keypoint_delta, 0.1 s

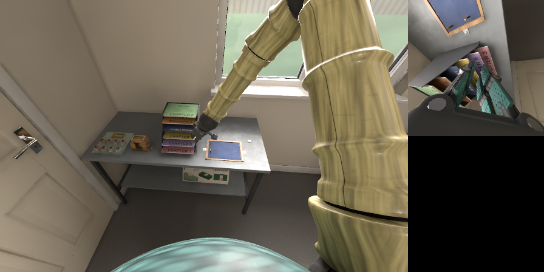R -43 607 643, -28 85 45, -69 14 -71, 16. Base. Head -11 43. Camera 808, 0 68 73, 100 0 0

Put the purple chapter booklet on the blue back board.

R500506506491507485486498489 B500500500
